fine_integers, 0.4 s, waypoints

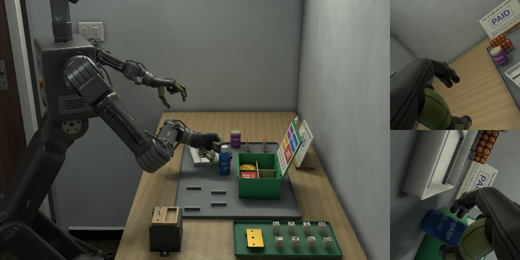R 515 -208 55, 33 -85 -40, 91 40 -10, 55, tips 15 12 124, 24 82 126, 7 81 126, -10 40 66, -22 39 60. L 480 177 176, 39 -14 -91, -86 30 -42, 58, tips 15 -10 124, 24 -83 125, 6 -83 125, -10 -40 66, -21 -39 60. Base. Camera -183 -1641 778, 36 86 -35, 92 -39 -2
51520,-20815,5534,10836,17814,-8275,5469,1498,1217,12426,2393,8240,12556,673,8133,12553,-964,4000,6567,-2160,3923,5956,48019,17732,17615,-16431,23293,-5162,5828,1534,-1015,12417,2365,-8338,12548,618,-8347,12530,-1007,-4016,6575,-2112,-3937,5954,0,0,0

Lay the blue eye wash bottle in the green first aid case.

51758,-21327,5282,10837,17824,-8251,5034,1505,1420,12431,2392,7991,12556,624,7970,12552,-966,3991,6565,-2138,3952,5962,47992,17839,17540,-16434,23294,-5149,5831,1532,-960,12405,2363,-8356,12549,620,-8395,12516,-1014,-4012,6563,-2148,-3946,5893,-19,-15,-3
